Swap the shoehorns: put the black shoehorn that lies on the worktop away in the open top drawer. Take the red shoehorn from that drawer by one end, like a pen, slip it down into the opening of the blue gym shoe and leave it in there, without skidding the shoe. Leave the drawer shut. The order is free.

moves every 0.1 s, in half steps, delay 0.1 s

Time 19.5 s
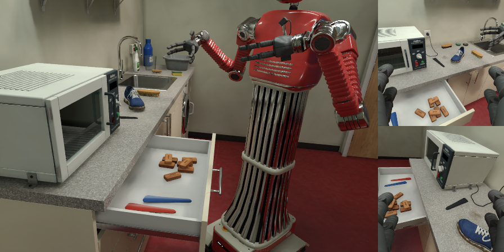C521 R491545633447536423415478548126t518426647i518574647m482574647r482426647e584575693 L558523499419526553554499584126t518574647i518426647m482426647r482574647e653573480

R500498500 L500498500
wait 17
R499498498
R489502491500506497500t500504500i500496500m500496500r500504500 L500510497508496497500t500496500i500504500m500504500r500496500
R476508481501514492500t500507500i500493500m500493500r500507500 L498522494516492495500t500493500i500508500m500508500r500492500
R459514468502522486500t500510500i500490500m500490500r500510500 L496536491525490494500t500490500i500510500m500510500r500490500
R445520459504528482500t500510500i500490500m500490500r500510500 L495544486530486490500t500490500i500510500m500510500r500490500
R437520452504530482500t500509500i500490500m500490500r500510500 L494548485532486489500t500491500i500510500m500510500r500490500
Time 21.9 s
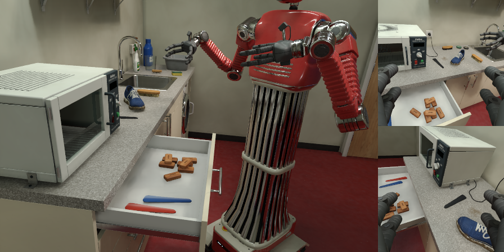C521 R485548629443540428419482555117t518433647i518566647m482566647r482434647e580574694 L557528498417523551550488586117t518567647i518434647m482434647r482566647e656577484

R439520450504532482500t500506500i500490500m500490500r500510500 L495546486533486491500t500493500i500510500m500510500r500490500
R437516452503532480500t500505500i500489500m500489500r500511500 L496546488535484490500t500495500i500511500m500511500r500489500
R437508452503532480500t500505500i500489500m500489500r500511500e393488472 L496544488535484490500t500495500i500511500m500511500r500489500
R435498448505534479500t500507500i500489498m500489498r500511498e380480464 L493544488535484490500t500494500i500511498m500511498r500489498
R435488448506534481500t500508499i500489493m500489493r500511493e375468458 L493544488533486491500t500493500i500511493m500511493r500489493e511524549
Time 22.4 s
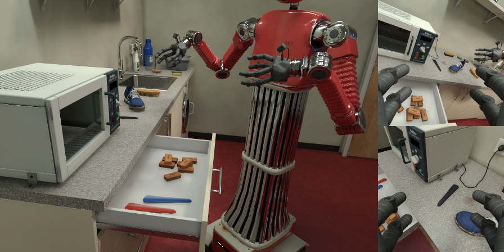C521 R469553617433553447435493575089t518445647i518550647m482550647r482450647e556572691 L556540495413516546536458583089t518555647i518450647m482450647r482550647e663584495

R436478450504532482500t500508499i500489489m500489489r500511489e374448460 L495544489533486491500t500492500i500511489m500511489r500489489e510522547
R440470452503530480500t500508497i500490487m500490487r500510487e378422473 L497542490532486489500t500491497i500511486m500511486r500489486e510518545
R446464460503528483500t500509494i500490490m500490490r500510490e390406481 L497536490529486492500t500491493i500510490m500510490r500490490e510514537
R451462467502524486500t500509490i500496494m500496494r500504494e409418470 L497530492524488492500t500491491i500510495m500510495r500490495e508512531
R458464469502522486500t500509488i500497498m500497498r500503498 L497528492522490493500t500491488i500508498m500508498r500492498
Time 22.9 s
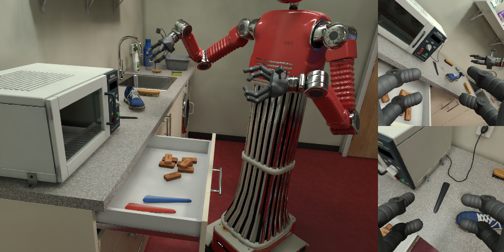C521 R452548605431566470459499591057t518458644i518532633m482532633r482468633e524555682 L554552491408511538521432571057t518542644i518469632m482469632r482531632e665589507

R457458465502522486500t500509490i500497499m500497499r500503499 L497528492524490492500t500491490i500504499m500504499r500496499
R456454463502522486500t500508497i500499500m500499500r500501500 L497530492524488492500t500491494i500503500m500503500r500497500
R453450463502522486500t500503503i500489496m500489496r500511496 L497530492524488492500t500493497
R452446461502524486500t500495503i500499500m500499500r500501500 L496534491529488492500t500494499
R452446461502524486500t500498498e451436417 L497540490533486491500t500503502i500505498m500505498r500495498
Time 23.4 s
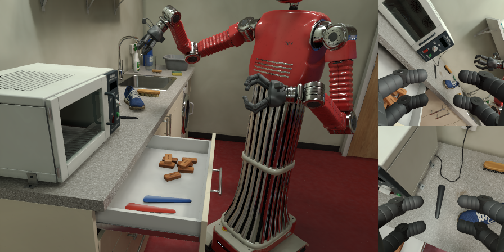C521 R440538596436576486479500598039t518471633i518527630m482527630r482473630e506544662 L553560489405510531509417556035t518527631i518476631m482476631r482524631e667592514

R462456468502518489500t500502496e464434447 L496544488535486490500t500498500i500501500m500501500r500499500
R477470482501512494500e480452473 L496544488533484491500
R490484493e492478489 L496542491533484491500t500496499i500498501m500498501r500502501
R497492500t500502499 L496544491532486489500
Rt500502500 L495546489533486488500
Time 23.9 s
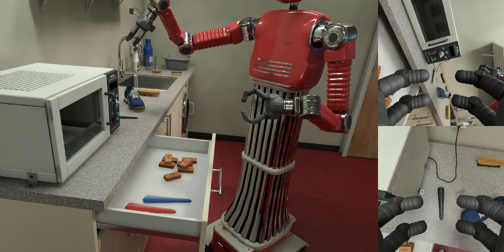C521 R431529589442581496493500600040t518471631i518527630m482527630r482473630e498531648 L552572485403510521496404528030t518524631i518478631m482478631r482522631e667594523

L493542488530486490500
L496534491524488492500
L498524494516492495500e491504519
L500510497510496497500e492502513
hold
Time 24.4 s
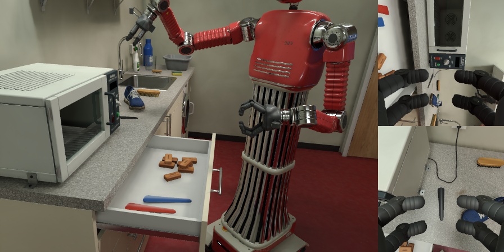C521 R431529589441581496493500600038t518473631i518527630m482527630r482473630e498531648 L550582482402513514487401503030t518523631i518477631m482477631r482523631e665595529

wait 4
R501496502
L503496500
hold
hold
hold
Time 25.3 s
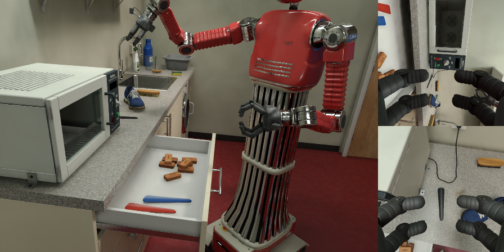C521 R431529590441581496493500600038t518473631i518527630m482527630r482473630e498531649 L550582482402514514486401501030t518523631i518477631m482477631r482523631e665595529

hold
R501502502e499500506 L500502500e509504491
R501510502e498500511 L501510502e517510483
R503520500e498506514 L501520502e520518480
R503528500e498516514 L501528502e519526481
R501538502e498524514 L500536500e517534483
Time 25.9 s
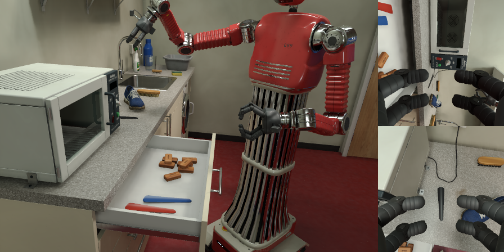C521 R431533590441581496493500600038t518473631i518527630m482527630r482473630e498532650 L550586482402514514486401501030t518523631i518477631m482477631r482523631e668597527

R500544500e498530511 L501544502e517538483
R501552502e499536513 L501552502e518538484
R501548502e500536510 L502548499e513538488
R501540502e499534506 L502540499e510538490
R501540502e498536504 L501540502e510538490
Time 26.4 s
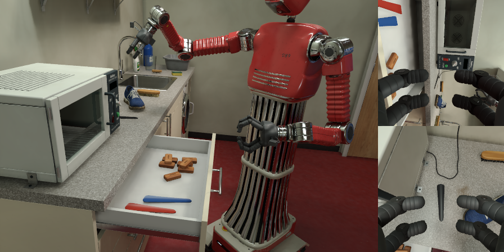C521 R431545590441581496493500600038t518473631i518527630m482527630r482473630e498540654 L550599482402514513486401501031t518523631i518477631m482477631r482523631e672606522

R500540500e498536504 L501540502e510540490
R500536500e497536502 L501538502e507540490
R503540500e497538502 L501540502e506540491
R503544500e498540504 L500542500e507540492
R500540500e497538502 L500540500e506540491
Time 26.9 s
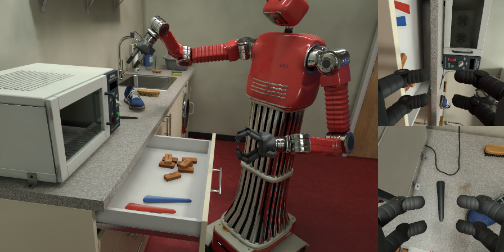C521 R431557590441581496493500600038t518473631i518527630m482527630r482473630e497550655 L550610482402514514486401501031t518523631i518477631m482477631r482523631e674617520

R500538500e497538502 L501540502e509540491
R501542502e498540504 L503544500e509540491
R501544502e497540502 L503542500e507540492
R501544502e497540502 L500542500e506540491
R501540502e497540502 L500540500e506540491
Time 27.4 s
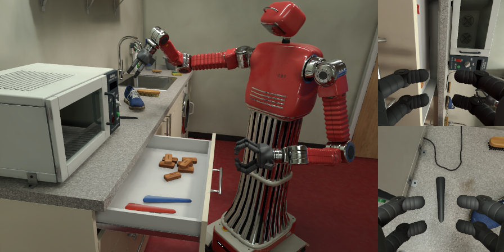C521 R431569589441581496493500600038t518473631i518527630m482527630r482473630e496560656 L550622482402514513486401502031t518523631i518477631m482477631r482523631e676627518

R501540502e496540501 L501540502e505540494
R501540502e496540501 L501540502e505540494
R501540502e496538501 L501540502e506540491
R500542500e496540501 L500542500e506540491
R502542499e496540501 L500542500e506538491
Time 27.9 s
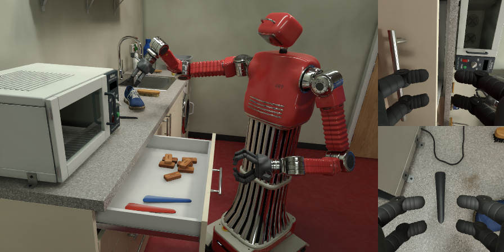C521 R431580590441581496493500600038t518473631i518527630m482527630r482473630e496571657 L550634482402514514486401501031t518523631i518477631m482477631r482523631e678638515

R503538500e496538501 L500538500e506538491
R501540502e496540501 L503540500e506540491
R501542502e496542501 L503542500e506540491
R501542502e494542502 L501542502e506540491
R501538502e494538502 L500538500e505538489
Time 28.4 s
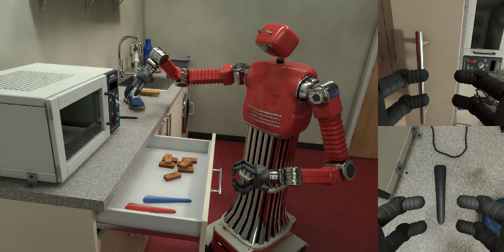C521 R431593589441581496493500600038t518473631i518527630m482527630r482473630e494584658 L550646482402514514486401501031t518523631i518477631m482477631r482523631e680650513

R501536502e494538502 L500536500e506536488
R501532502e494536499 L501532502e508534487
R501524502e493534498 L501524502e507534485
R503516500e494522499 L500516500e507524485
L500506500e506508488
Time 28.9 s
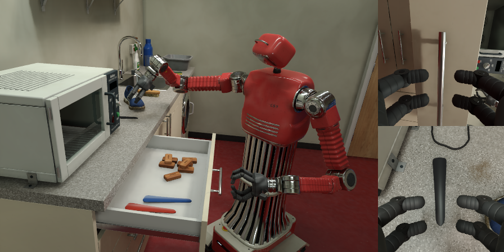C521 R431601590441581496493500600038t518473631i518527630m482527630r482473630e493592658 L550654482402514513486401501031t518523631i518477631m482477631r482523631e681658510

Le505498494
hold
hold
L488500501
L477500502
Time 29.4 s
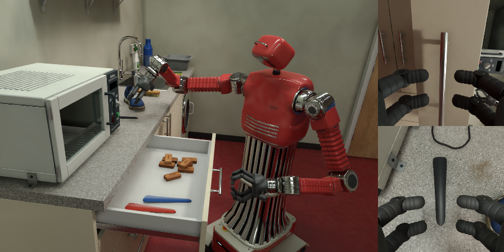C521 R431601589441581496493500600038t518473631i518527630m482527630r482473630e493593659 L550655482402514513486401502031t518523631i518477631m482477631r482523631e682659508

L466502505
L461502504
R501498502 L459502505499498498500
L461502504
L466500505
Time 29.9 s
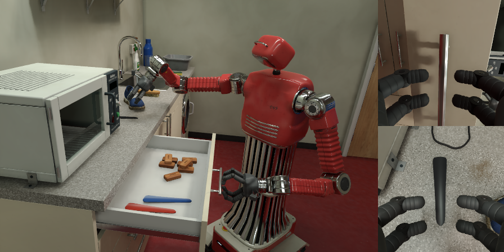C521 R431601590441581496493500600038t518473631i518527630m482527630r482473630e493593659 L540656483402514513486401502031t518523631i518477631m482477631r482523631e674661507

L474500502
L487500502
hold
L501498502
Lt500496500i500504500m500504500r500496500
Lt500493500i500507500m500507500r500493500
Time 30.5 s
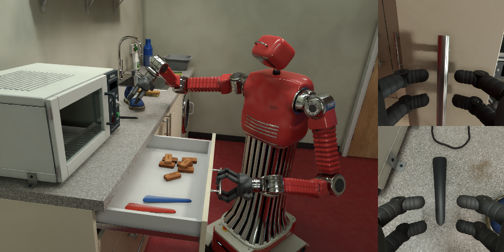C521 R431601590441581496493500600038t518473631i518527630m482527630r482473630e493593659 L535656483402514513486401502029t518523631i518477631m482477631r482523631e668663506

Lt500490500i500510500m500510500r500490500
Lt500500499i500503499m500503499r500497499
Lt500495496i500511494m500511494r500489494
Lt500502500i500502500m500502500r500498500
Lt500498501i500503501m500503501r500497501
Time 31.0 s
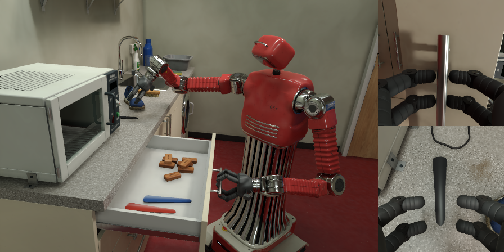C521 R431601590441581496493500600038t518473631i518527630m482527630r482473630e493593659 L535656483402514513486401502011t518515628i518488628m482488628r482512628e668663506

Lt500498502i500500503m500500503r500503503
Lt500496501
Lt500496498i500506497m500506497r500493497
Lt500490494i500516490m500516490r500482490
Lt500500501i500501500m500501500r500499500
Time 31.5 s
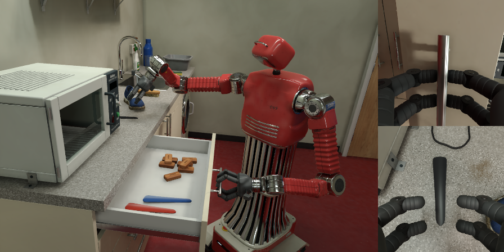C521 R431601590441581496493500600038t518473631i518527630m482527630r482473630e493593659 L535656483402514513486401502004t518511629i518491629m482492629r482510629e668663506

L512496499t500500501i500501501m500501501r500500499
L528496497t500499501i500500501m500500501r500499500
L541498495t500501501i500496502m500496502r500502502
L552496494i500496501m500496501
L561496492i500495501m500496501r500502501
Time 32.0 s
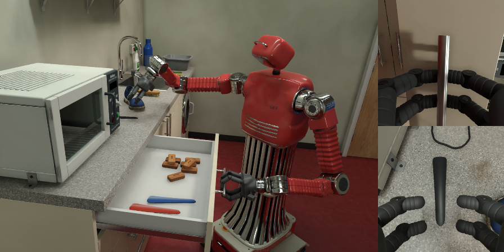C521 R431602590441581496493500600038t518473631i518527630m482527630r482473630e493593659 L541656483402515513486401502003t518510631i518492630m482492630r482510631e672662506

L561496492
L561498492i500499500m500499500
L560498494i500501500m500501500r500499499
L555498494t500498499
L544498495t500498498r500498498
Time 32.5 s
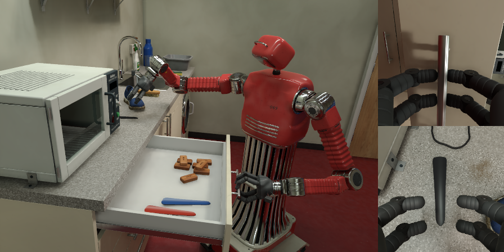C521 R431601590441581496493500600038t518473631i518527630m482527630r482473630e493593659 L558656480402515512485401502008t518512632i518489631m482489631r482512632e689656509

L528498497t500498498
L513498498r500498499
Lt500498499r500498499
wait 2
Lt500503500i500496500m500496500r500503500
Lt500508500i500493500m500493500r500507500
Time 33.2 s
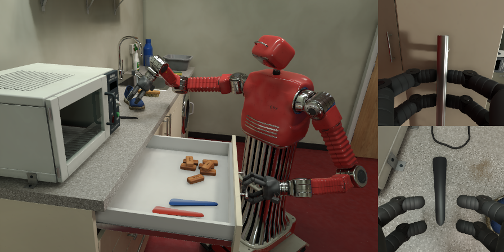C521 R431601590441581496493500600038t518473631i518527630m482527630r482473630e493593659 L562656480402515513486401502007t518511630i518489631m482489631r482511630e692654510

L501498502t500510500i500492500m500492500r500510500
Lt500506500r500506500
Lt500502500
hold
L509498499t500501500i500498499m500498499r500501500
L525498497t500504500i500495499m500495499r500505500
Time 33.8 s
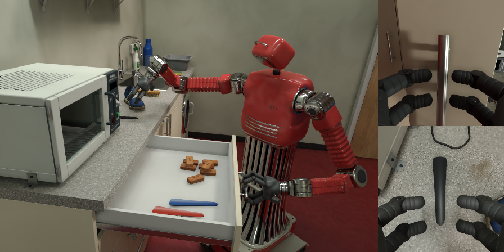C521 R431601590441581496493500600038t518473631i518527630m482527630r482473630e493593659 L562656480402514513486401502023t518520630i518481631m482481631r482519630e693654510

L544496495t500506500i500493500m500493500r500507500
L560496494
L559482489493504500500
L544460485483508497500
L523440483475512493500m500499500e520468453
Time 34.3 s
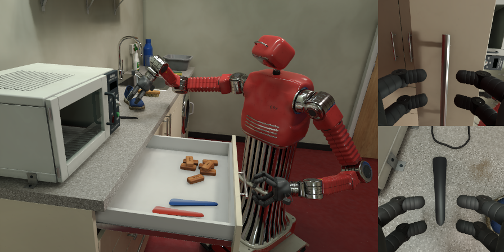C521 R431601590441581496493500600038t518473631i518527630m482527630r482473630e493593659 L573655478402515513486401504036t518526630i518474631m482474631r482526630e700650514

L504428482470516490500
L493424483469516491500
L487424482467516492500
L483430483467516492500
L476434481467516492500
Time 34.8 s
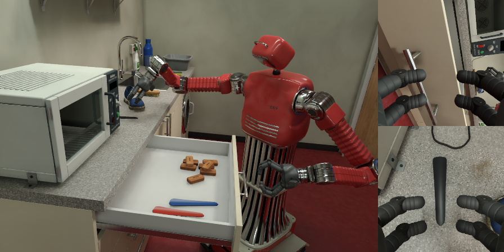C521 R431601590441581496493500600038t518473631i518527630m482527630r482473630e493593659 L574638474406527520481407531036t518526630i518474631m482474631r482526630e703640495

L467444479467516492500
L461450477467516492500
L456458477469516491500
L451464477470516492500
L448472476470514492500e429476443
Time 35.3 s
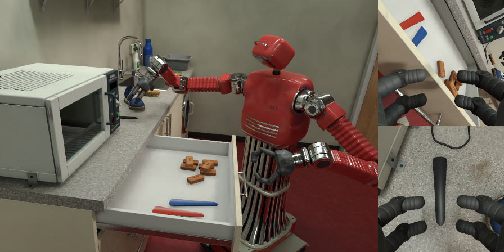C521 R431601590441581496493500600038t518473631i518527630m482527630r482473630e493593659 L565625468412541524480423560036t518526630i518474631m482474631r482526630e693626472

L444478474470514492500e417496457
L438484476470514492500e410500462
L435492476470516492500e409500467
L434500474467516492500
L434508474467516492500
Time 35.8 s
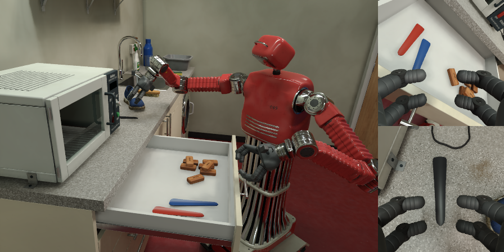C521 R431602590441581496493500600038t518473631i518527630m482527630r482473630e493593659 L550621461419554523486444582036t518526630i518474631m482474631r482526630e671623459

L434516474467514492500
L433526472467514492500
L433534472467516492500
L435540476467516492500
L435546476467514492500
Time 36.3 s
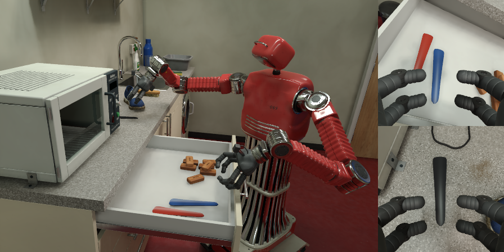C521 R431602590441581496493500600038t518473631i518527630m482527630r482473630e493593659 L530629453427567516497474597036t518526630i518474631m482474631r482526630e645622456

L435548476468514494500
L443542477472512493500
L458530483478510494500
L473518490485506496500
L488506497
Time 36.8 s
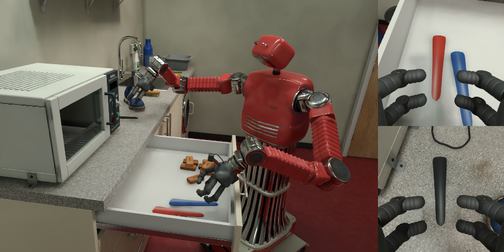C521 R431602590441581496493500600038t518473631i518527630m482527630r482473630e493593659 L516639447433574507507497600036t518526630i518474631m482474631r482526630e632621457

L497498500
L503496500498500501500
L503498500
hold
R501500502500500497500 L501498502500500497500
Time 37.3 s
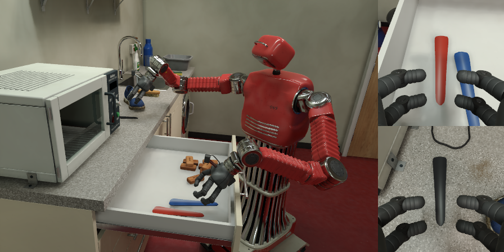C521 R431602590441581496493500600038t518473631i518527630m482527630r482473630e493593659 L515641446434575505508501600036t518526630i518474631m482474631r482526630e631621458

R501506502500500490500 L501504502500500490500
R500514500500500483500 L498512501499500481500
R497524500501500474500 L497520500497500472500
R497530500504500468500 L497522502497500465500
R497532500504500465500e490488470 L498524501496498461500
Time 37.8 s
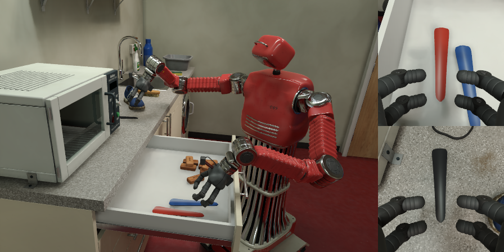C521 R431605589451587496493500600038t518473631i518527630m482527630r482473630e492593656 L515644446444582505508500600036t518526630i518474631m482474631r482526630e625618458

R497532500503502463500e490480473 L497526502498498460500
R497532500501502464500e491478474 L497526502497500462500
R497534500501500464500e492480471 L497528502496500461500
R497532500501500467500e492482469 L497526500496500461500
R497532500502500472500e493484470 L498528501497500465500
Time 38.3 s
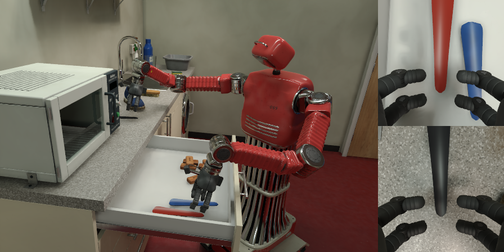C521 R431615589482598499493500600038t518473631i518527630m482527630r482473630e489589648 L515652446476597502508500600036t518526630i518474631m482474631r482526630e608610462

R499532498502500479500e494488475 L498528501497500472500
R500528500502500486500e498492487 L498530501497500480500
R501526502500500493500e499502496 L501528502498500487500
R502526503e500510503 L501528502
R501526502500500500500e501510504 L500526500
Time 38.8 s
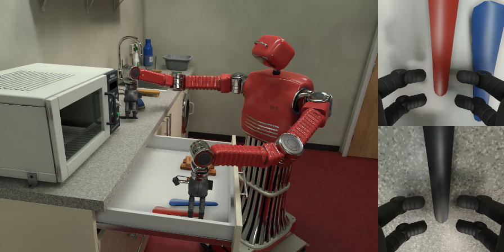C521 R431624589500600500493500600038t518473631i518527630m482527630r482473630e488587643 L515661446499600500508500600036t518526630i518474631m482474631r482526630e594605470

R501520502 L501522502
L503512500500500500500
R501508502
Ri500500501m500500501r500500501
Lr500500501
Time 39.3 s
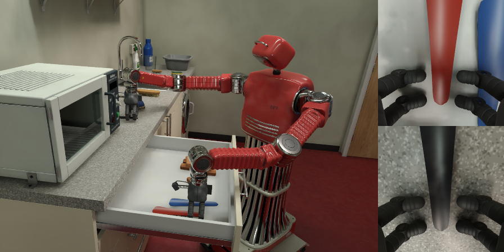C521 R431627589500600500493500600038t518473630i518527630m482527630r482473630e489588644 L515665446500600500508500600036t518526630i518474630m482474630r482526630e593606471

L501504502
hold
Rt500502500i500498501m500498501r500502501 L501502502t500498501i500502501m500502501r500498501
R500506500t500505500i500496501m500496501r500505501 Lt500495501i500505501m500504501r500496501
Lt500495500i500505500m500505500r500495500
R502506499i500495500m500495500r500505500 Li500505500m500505500r500495500
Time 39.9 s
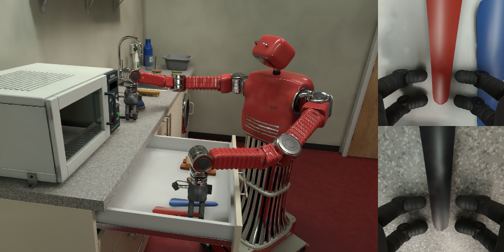C521 R431627589500600500493500600031t518477630i518524630m482524630r482476630e489588644 L515665446500600500508500600029t518522631i518477631m482477630r482523630e593607471

Rt500502500i500495500m500495500r500505500 Lt500498500i500505500m500505500r500495500
Li500505500m500505500r500495500
Rt500502501i500496501m500496501r500504501 Lt500498500i500505500m500504500r500496500
Rt500502501i500496501m500496501r500504501 Lt500497500i500505500m500504500r500496500
Rt500503501i500496501m500496501r500504501 Lt500501500i500500501m500504500r500496500
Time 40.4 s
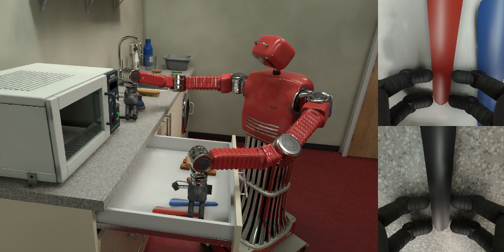C521 R431627589500600500493500600023t518479630i518519630m482519630r482481630e489588644 L515665446500600500508500600021t518520630i518483630m482483630r482518630e593607471

Rt500504500i500495500m500495500r500505500 Li500499500m500504500r500500501
Rt500499500i500501500m500495500r500505500 Lm500502500
Rt500499500i500499500m500499500r500501500 Lt500496499i500505498m500504498r500496498
Rt500503499i500494498m500495498r500505498 Lt500495499i500506498m500504498r500494498
Rm500496498 Li500506498
Ri500495498r500505498 Lm500504498
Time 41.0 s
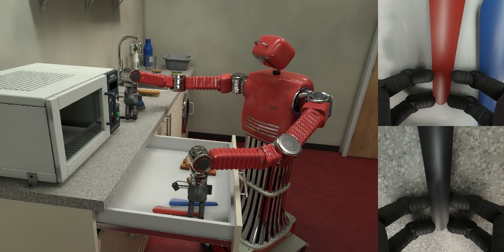C521 R431627589500600500493500600019t518481630i518516630m482515630r482484630e489588644 L515665446500600500508500600019t518519630i518484630m482485630r482516630e593607471

Rt500503499
hold
hold
R501494502 L501492502
R501480502 L503480500
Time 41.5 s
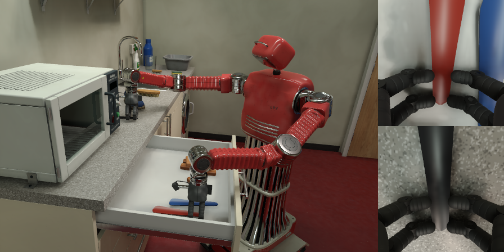C521 R431627589500600500493500600019t518481630i518516630m482515630r482484630e489588644 L515665446500600500508500600019t518519630i518484630m482486630r482516630e593607471

R507462500 L512464499501500504500
R519448496i500495498m500495498r500505498e501478504 L523452498500500507500t500496498i500505498m500505498r500494497
R543442481499500506500t500504498i500494497m500494497r500506497e501464519 L536436496501500512500
R564448463500500510500i500493497m500493497e503464525 L541422495502500516500t500495497i500507497m500506498r500492496
R581466445499500513500t500505498i500492497m500492496r500507497 L542410489503500520500t500494497i500508497m500507497r500491495
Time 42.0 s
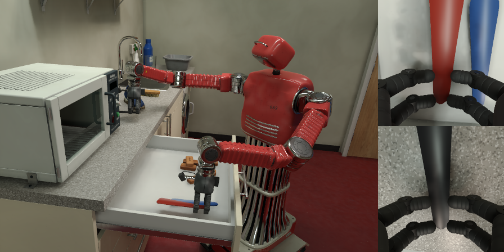C521 R438616585496600500493500600018t518482630i518516630m482515630r482485630e489581647 L521651445492600500508500600018t518519631i518485630m482486630r482516631e605606462

R590480434499502516500t500505497i500492496r500508496e502490506 L541406485503500525500e572500462
R591490431499502518500t500506497i500491496m500491495r500509496e499486496 L537404483504500529500t500493496i500510496m500509496r500489494
R591492431499500518500i500490495m500490494r500510495e498488487 L536404481504500532500
R592492430499500518500t500507496i500489494m500489494e496492474 L532402479502500533500t500492495i500511495m500510495r500488493
R591494428499500518500t500508496m500488493r500511494e495480459 L531404478503500535500i500512494m500511494r500487492
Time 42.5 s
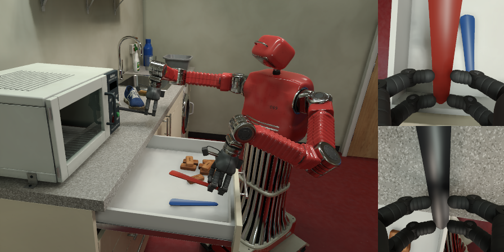C521 R459613569482598500494499600018t518482630i518516630m482515630r482485630e489578646 L529629441468595502508500600018t518518631i518484630m482486630r482516631e620606455

R590492429497500517500i500488494m500487493r500512494e496472454 L532404479505500534500
R590492429497500517500t500509495i500487493m500486492r500513493e498462442 L532406479504500532500t500491494i500514493m500512493r500485491
R588496428499500516500e500464428 L527414483502500530500
R588496423499500513500e504458418 L524422485503500528500
R585498426498502511500e509462411 L519444489501500519500
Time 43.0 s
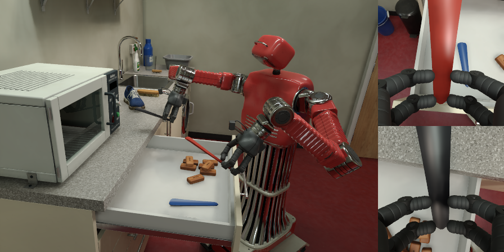C521 R484612547465594499494499600018t518482630i518516630m482515630r482485630e488569627 L536603436440580505508500600018t518518631i518485629m482487629r482516631e636603449

R583500424499502508500e516456407 L514462492501500512500
R581502421499500506500e524462403 L505480496500500507500
R581502418499500506500e528472400 Li500513495m500511495
R579508418e536476400 L503498500
R573508414499500498500e541480403
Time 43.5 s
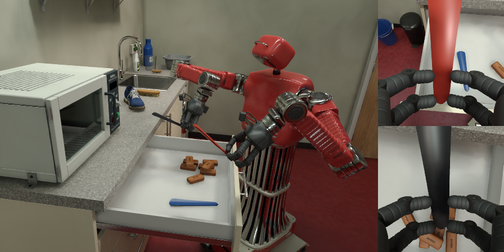C521 R504613528460592499495499600018t518482630i518516630m482515630r482485630e493561607 L537598434436576505508500600018t518518631i518485629m482487629r482516631e638603449

R569510415498500494500e541496410
R565514413499500491500e544512411
R561518411499500488500e546518414
R561526411501500484500
R556534414500500483500
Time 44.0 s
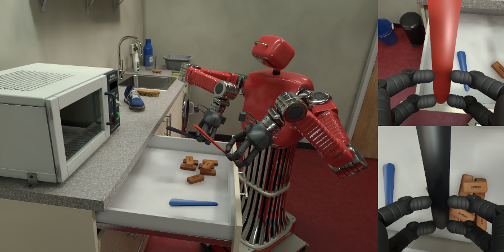C521 R521618505467594499496499600018t518482630i518516630m482515630r482485630e505560582 L537598434436576505508500600018t518518631i518485629m482487630r482516631e638602449

R554546418499500481500
R546560431499500481500
R537574446499500478500
R521588467499500478500
R508594484499500478500
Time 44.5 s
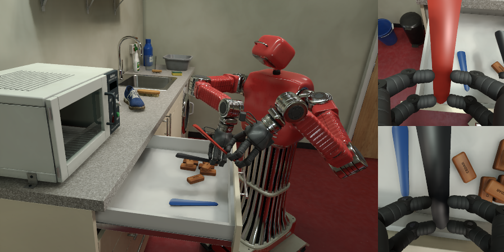C521 R534637486487599500496499600018t518482630i518516630m482515630r482485630e518576564 L537598434436576505508500600018t518518631i518484630m482487630r482516631e638602449

R500592497499500481500
R500586503500500483500
R500566503499500488500 Lt500490493i500513495r500484490
R500548500500500493500
R501534502
